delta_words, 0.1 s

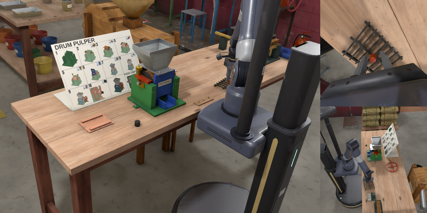R 423 748 1565, 0 100 0, -36 0 93, 40. Base. Camera 775, 3 51 86, 100 -6 0

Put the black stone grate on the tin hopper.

R right 0 close 38 B500500500
